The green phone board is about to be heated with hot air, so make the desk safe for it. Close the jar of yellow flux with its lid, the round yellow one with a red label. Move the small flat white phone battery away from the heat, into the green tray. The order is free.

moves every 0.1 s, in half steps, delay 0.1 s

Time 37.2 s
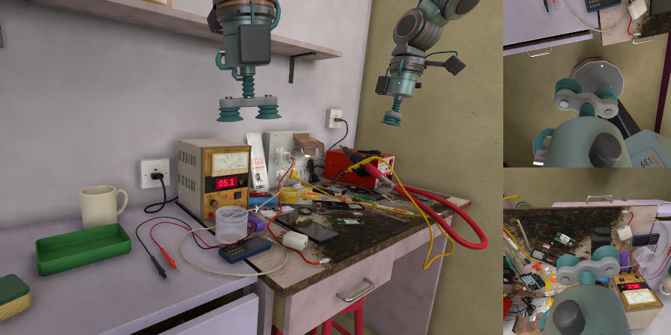C512 R575505398486599498437490423040e570409337 L499503334507599512597490520040e487433258

hold
R500504506504498500500
R498510516509492499500
R493522534519484501500
R487538557530474501500
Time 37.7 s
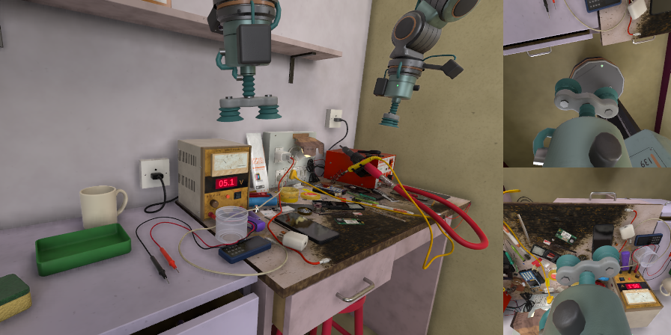C512 R574508402486599505442496419040e568411339 L500503334507599512597491520040e487433258

R485548574536468497500
R484552582535464493500
R483556584532462491500
R484556586528462490500
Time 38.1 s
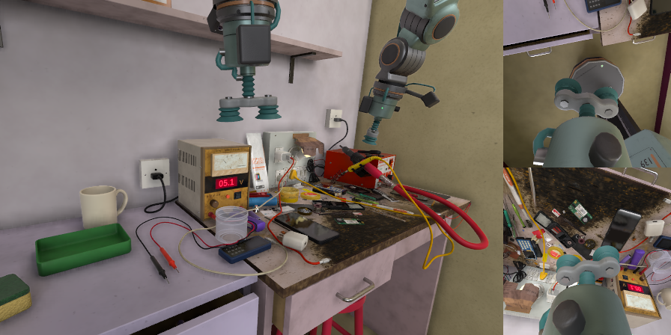C512 R571519419485596525465518408040e561418351 L499503334507599512597491520040e487433258

R484556586522462488500e464556572
R482556586517462485500 L500500500
R482556586511462483500
R483556584505462483500
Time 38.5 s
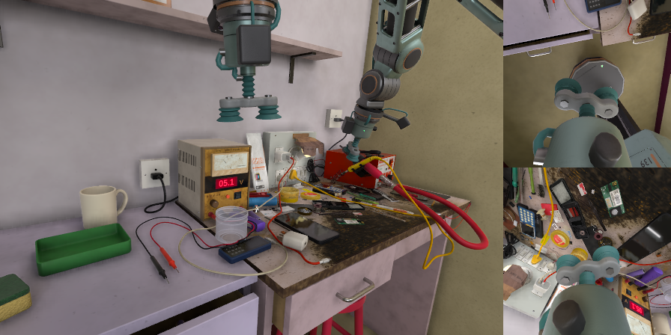C512 R567531437487594533494532405040e555430367 L499503334507599512597491520040e487433258

R483556584497460481500
R482556586490460481500
R482556586486460481500
R482556586480460481500
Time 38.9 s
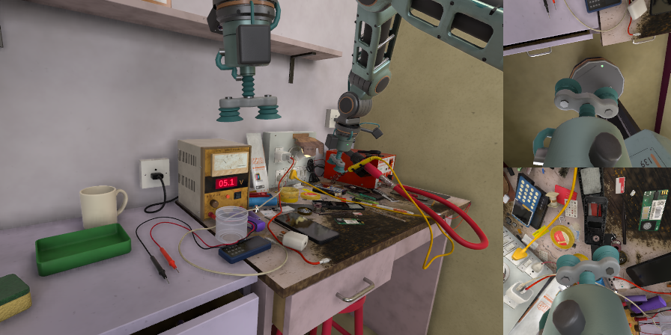C512 R564543456492597523526525407040e556445384 L499503334507599512597491520040e487433258

R482554581474462483500
R484552576473464487500
R490540561478470491500
R496526542485480494500
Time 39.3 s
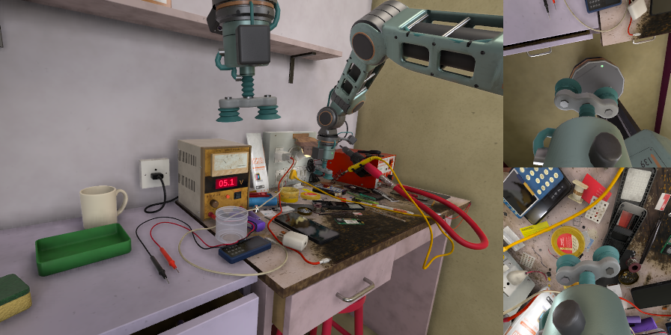C512 R560554472499600504551504414040e568464403 L499503334507599512597491520040e487433258

R497512523493490497500
R497502507497496501500
hold
R501498498500500500500
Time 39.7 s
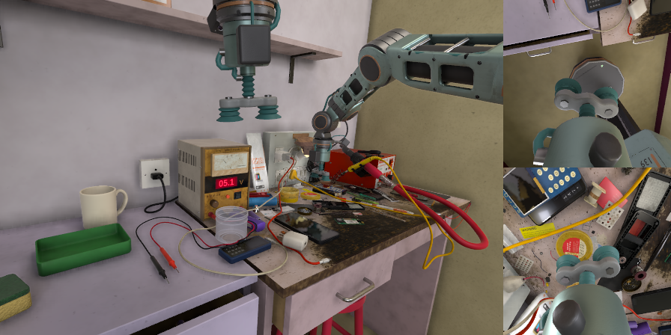C512 R560555474500600500555500417040e572470406 L499503334507599512597491520040e487433258

hold
R500500500
R495508502
R490522504
R484542507
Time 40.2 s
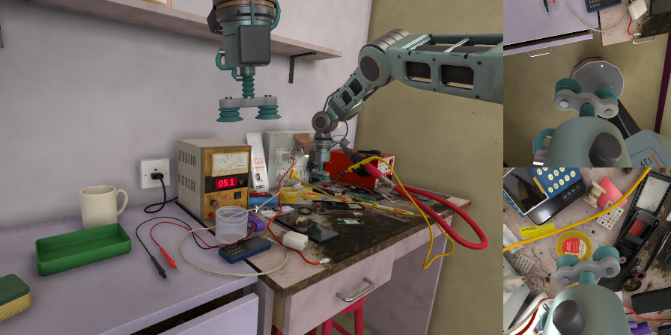C512 R560557475500600500555500417040e572472407 L499503334507599512597491520040e487433258

R479562509500500500460
R484562507
R492550503
R497534501
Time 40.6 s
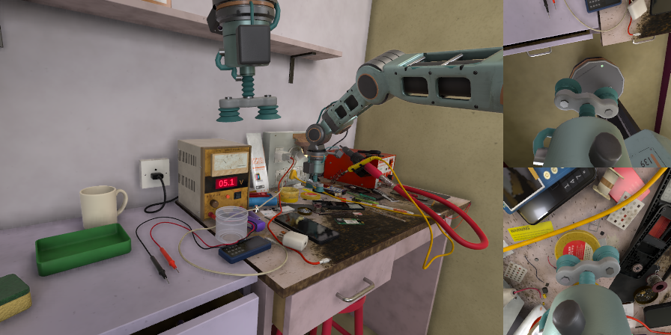C512 R556569476500600500555499417000e573483409 L499503334507599512597491520040e487433258

R501524498e501524503
R501514498e498518504
hold
hold
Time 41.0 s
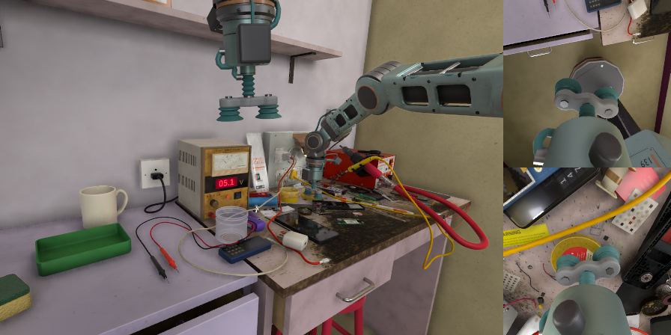C512 R556572476500600500555500417000e574486410 L500503333507599512597491520040e487433258

R502508501
R502494501
R500476500
R496452498
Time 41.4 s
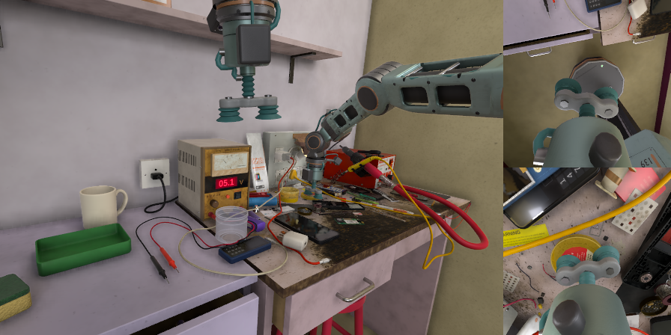C512 R556571476500600500555500417000e573484409 L499503334507599512597490520040e487433258

R492438493
R476452479
R458474470
R448492464
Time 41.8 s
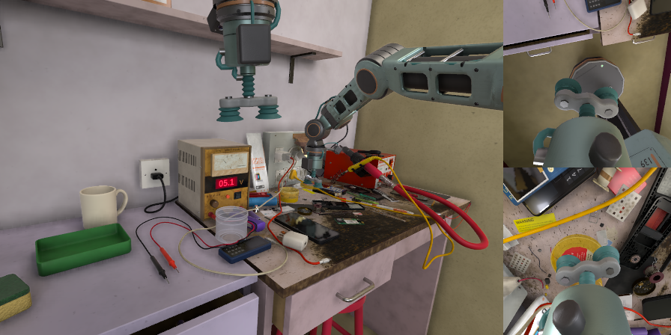C512 R552561474500600501555501417000e568474406 L500503334507599512597491520040e487433258

R446500463
R455500468
R467500476
R485500485
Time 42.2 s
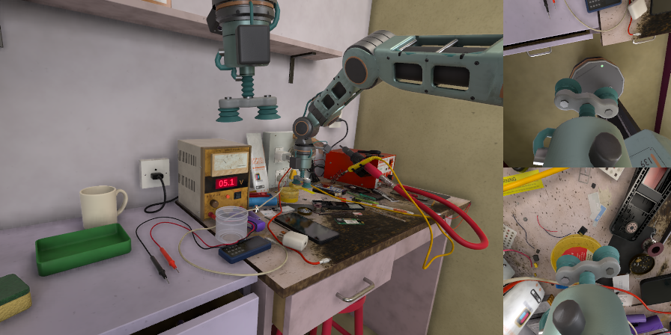C512 R542560467500600500555500417000e561471401 L499503334507599512597490520040e487433258

R495500496
hold
hold
R498508499498500499500
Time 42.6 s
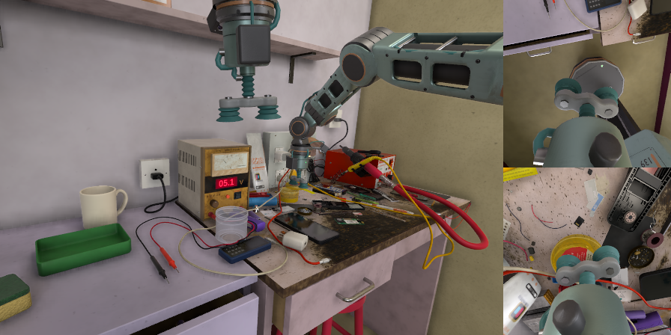C512 R541560466500600500555500417000e560471401 L499503334507599512597491520040e487433258

R496514498
R491512501
R487506501
R487502501
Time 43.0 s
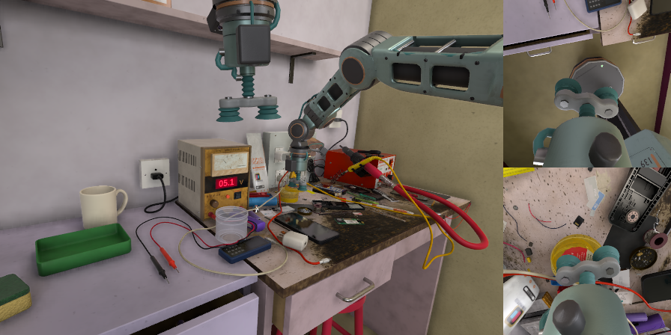C512 R539563466500600500556500417000e560474401 L499503334507599512597491520040e487433258

R485502500
R485500500
R487500501
R493502501
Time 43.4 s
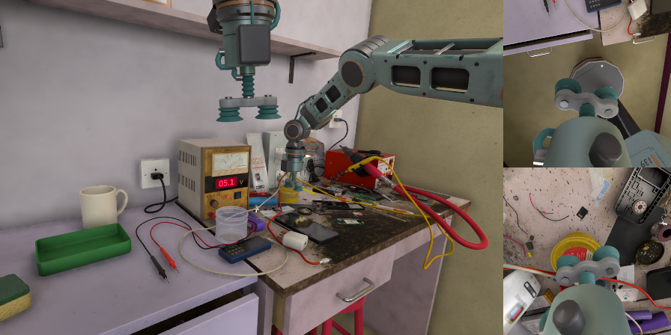C512 R536563466500600500555500417000e560475401 L499503334507599512597491520040e487433258

R497506501
R500512500
R501518498
R501526498
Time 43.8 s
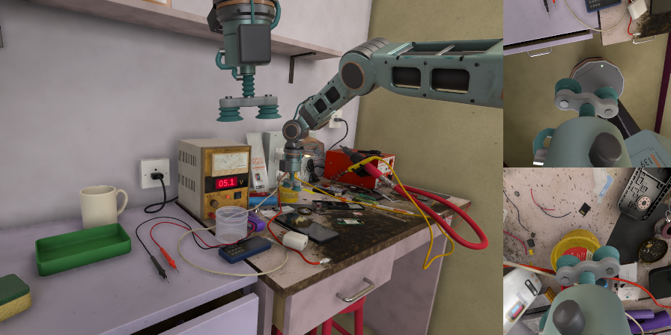C512 R535563466499600501555501417000e561476402 L500503333507599512597491520040e487433258

R501536498
R499534502
R502542501
R502550501
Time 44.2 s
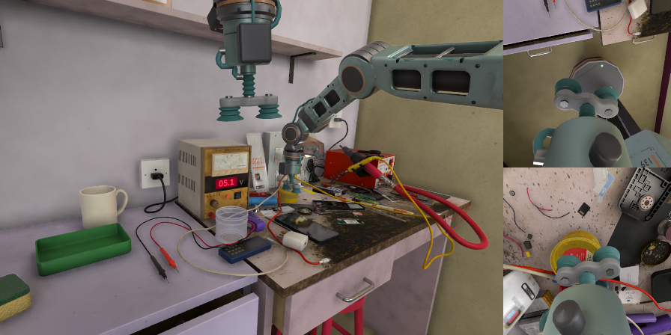C512 R535565466500600501555501417000e561479403 L500502333507599512598491520040e487433258

R502552501
R502544501
R502540501
R502532501
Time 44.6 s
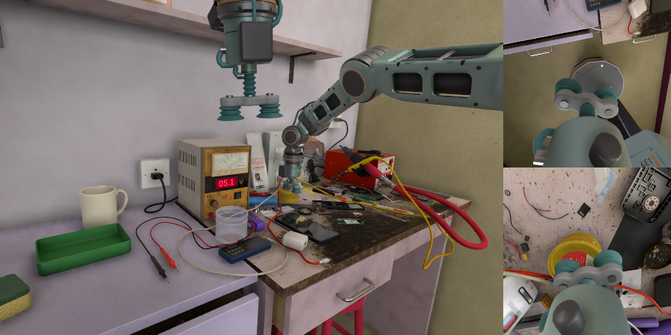C512 R535567466500600501556501417000e561480403 L500502333507599512598491520040e487433258

R502522501e492510499
R502510501
R502500501
R502494501
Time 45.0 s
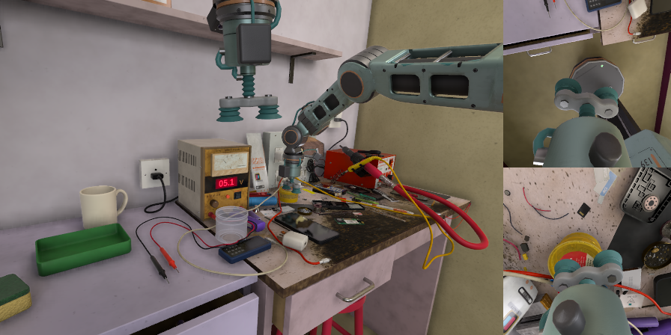C512 R535567466500600500555500417000e560479402 L499503334507599512597490520040e487433258

R501490498
R501490498
hold
hold
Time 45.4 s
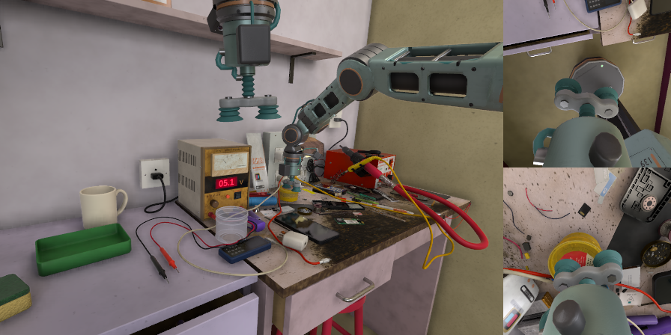C512 R535566466500600500555500417000e560478402 L499503334507599512597491520040e487433258

hold
R501504498
R501506498
R501508498
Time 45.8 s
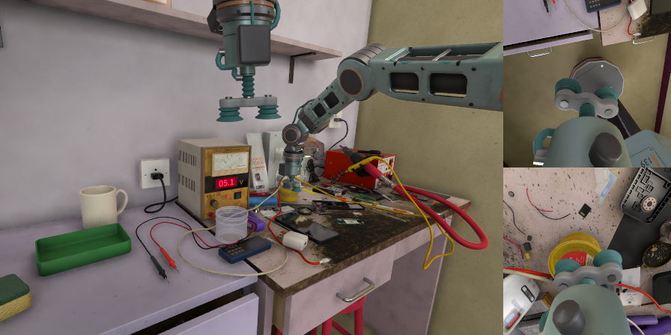C512 R535566466500600500555500417000e560479402 L499503334507599512597491520040e487433258

R501508498500500500530
hold
R501506498498500499500
hold
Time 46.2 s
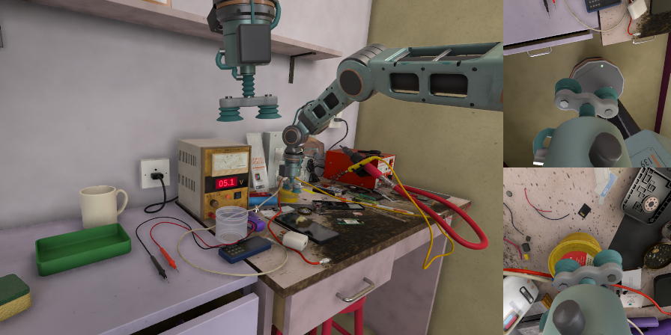C512 R535567466500600501555501417000e560479402 L500503334507599512597491520040e487433258

hold
hold
hold
hold
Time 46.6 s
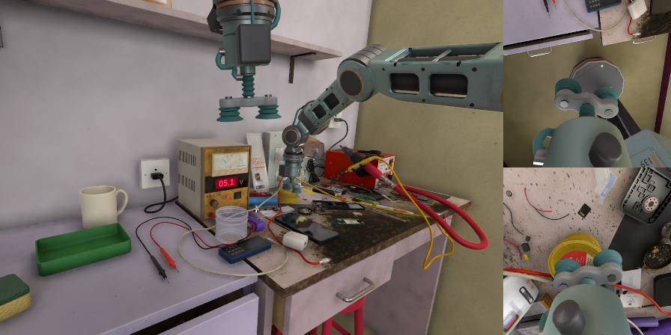C512 R535567466500600501556501417040e560479402 L499503334507599512597491520040e487433258

R500502500
R501488498
R503474499500498500500
R507462494500484500500
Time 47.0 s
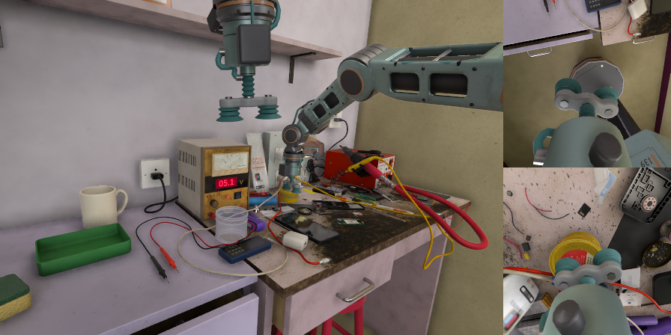C512 R535565466500600500556500417040e560477402 L499503334507599512597491520040e487433258

R510458487500466500500
R506472481498446499500
R498490478499432497500
R496500477498426499500e471510482
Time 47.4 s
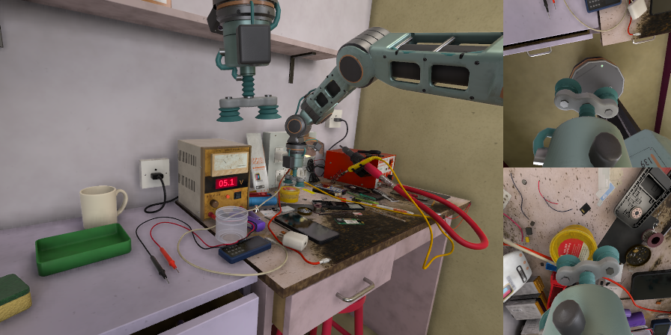C512 R537558463500600500578500437040e556472398 L500503334507599512597491520040e487433258

R495500476498424499500
R495500476498426499500
R495500474500426500500
R497500475500426500500
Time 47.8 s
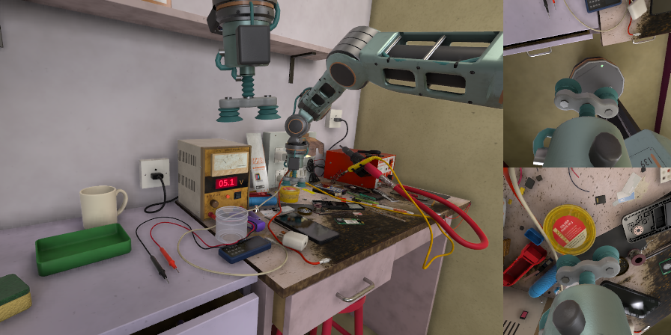C512 R536559458500600500599500488040e550473393 L499503334507599512597491520040e487433258

R496500477498426499500
R496500477499426497500
R495500476501428498500
R496500479500440500500
